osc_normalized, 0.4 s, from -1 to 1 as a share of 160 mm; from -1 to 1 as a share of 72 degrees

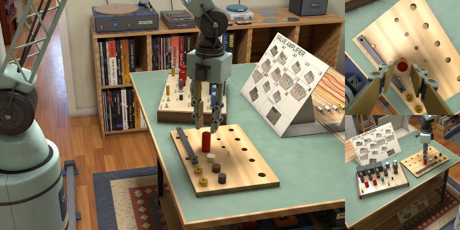R 625 -26 124, 0 0 -100, 71 -71 0, 42. Camera 233 -1270 809, 19 87 -45, 98 -22 0

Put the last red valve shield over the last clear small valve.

[-0.002, 0.000, -0.214, 0.000, 0.000, 0.000, 0.52]
